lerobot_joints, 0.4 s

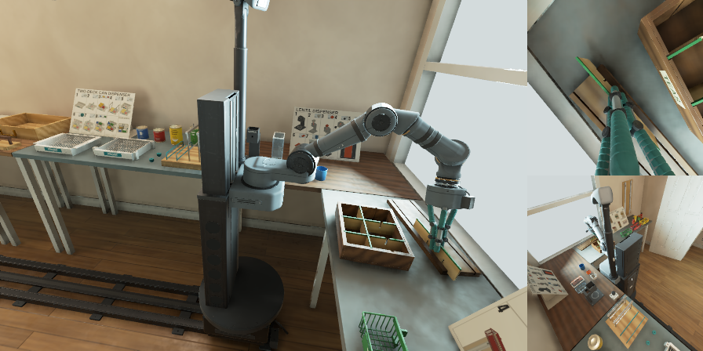R joints 2 11 43 74 -40 68 64, 661 -203 44, 3 -33 -94, -100 -10 0, 9. Torso joints 616. Base. Camera 148 -873 580, -8 89 -46, 99 12 6
{"j1.pos": 2.1, "j2.pos": 10.9, "j3.pos": 43.2, "j4.pos": 74.3, "j5.pos": -40.5, "j6.pos": 68.0, "j7.pos": 63.9, "grip.pos": 7, "t1.pos": 616.5, "forward.pos": 0.0, "left.pos": 0.0, "turn_left.pos": 0.0}

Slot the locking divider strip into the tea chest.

{"j1.pos": 2.9, "j2.pos": 9.7, "j3.pos": 37.6, "j4.pos": 70.4, "j5.pos": -42.6, "j6.pos": 79.3, "j7.pos": 56.8, "grip.pos": 0, "t1.pos": 616.5, "forward.pos": 0.1, "left.pos": 0.1, "turn_left.pos": 0.0}
